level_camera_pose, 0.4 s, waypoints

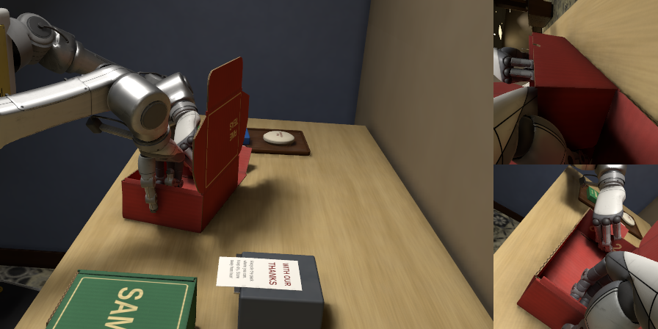R -144 428 924, 0 100 -7, 26 7 96, 22, tips 16 35 133, 25 73 135, 7 73 135, -11 45 64. L -54 448 1136, 70 69 -19, 27 0 96, 0, tips 17 -41 134, 25 -55 135, 7 -54 134, -11 -46 60. Base. Camera 473, 2 35 94, 100 -6 0
R464607481500600493526507596022t500500500i500500500m500500500r500500500 L487612534570569481527500596000t500500500i500500500m500500500r500500500 B500500500

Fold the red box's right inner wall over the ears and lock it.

R463606481500600500527500596005t502522493i499486496m499487496r500499502 L486612535568571481526500596000t501460478i496517492m498518489
